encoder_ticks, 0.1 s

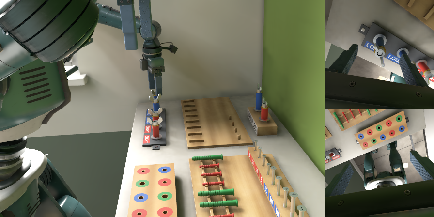R joints 113 20 -68 97 -62 115 -92, 349 -50 1229, 0 0 -100, 0 -100 0, 110. L joints 54 115 -70 120 96 -71 -145, 246 503 948, 0 0 -100, 47 -89 0, 80. Torso joints 402. Base. Camera 512 -681 1333, -19 92 -36, 98 18 -7
3337,2275,1275,3150,1343,3356,998,110,2658,3358,1254,3418,3144,1237,394,80,402,0,0,2048

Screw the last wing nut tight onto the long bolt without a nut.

3337,2275,1275,3150,1343,3356,998,110,2666,3370,1294,3426,3169,1197,452,80,402,0,0,2048
